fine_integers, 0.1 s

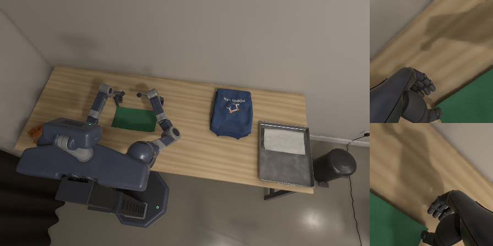R 577 -123 43, -36 0 -93, 93 0 -36, 35, tips 15 22 124, 21 72 125, 4 72 125, -12 72 122, -27 75 109. L 578 159 44, -36 1 -93, -93 1 36, 35, tips 15 -22 125, 21 -72 125, 4 -72 126, -13 -72 122, -27 -74 109. Base. Camera -171 -457 1460, 42 7 -91, 13 -99 -1
57698,-12268,4329,-20245,-20173,3709,3535,1500,2185,12423,2095,7234,12521,399,7207,12521,-1219,7169,12204,-2744,7463,10944,57758,15860,4356,20173,-20338,-3794,3484,1469,-2196,12477,2081,-7186,12545,424,-7173,12560,-1293,-7163,12166,-2742,-7442,10901,0,0,0

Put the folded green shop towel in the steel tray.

57803,-12360,6300,-20713,-21008,2644,3983,1508,1912,12415,2092,7468,12516,402,7412,12519,-1218,7528,12202,-2791,7723,10931,57681,15902,6231,20654,-21032,-2668,3980,1477,-1897,12468,2079,-7436,12538,427,-7400,12558,-1292,-7508,12164,-2733,-7640,10886,1,0,0
